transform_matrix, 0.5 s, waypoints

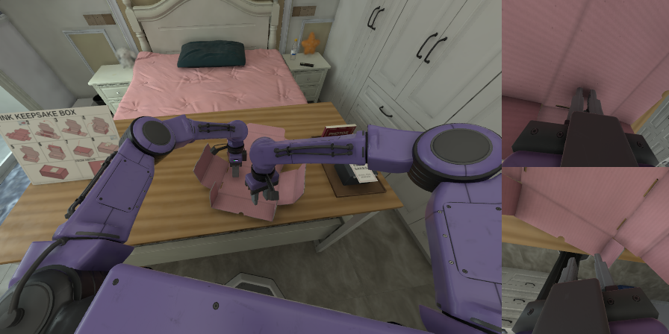R 408 33 117, -13 0 -99, 60 -79 -8, 34. L 561 164 18, -26 1 -97, -93 -27 24, 12. Base. Head 10 53. Camera 121 12 681, 59 11 -80, 18 -98 0
right matrix: 0.785 0.604 -0.135 0.408 0.610 -0.793 -0.004 0.033 -0.110 -0.079 -0.991 0.117; gripper: 0.034
left matrix: 0.260 -0.931 -0.256 0.561 -0.962 -0.272 0.011 0.164 -0.080 0.243 -0.967 0.018; gripper: 0.012
base: 0.000 0.000 0.000
head: 0.183 0.932

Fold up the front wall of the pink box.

right matrix: 0.493 0.870 -0.022 0.398 0.870 -0.493 -0.015 0.071 -0.024 -0.011 -1.000 0.100; gripper: 0.055
left matrix: 0.257 -0.928 -0.271 0.557 -0.962 -0.272 0.020 0.166 -0.092 0.256 -0.962 0.010
base: 0.000 0.000 -0.001
head: 0.185 0.932
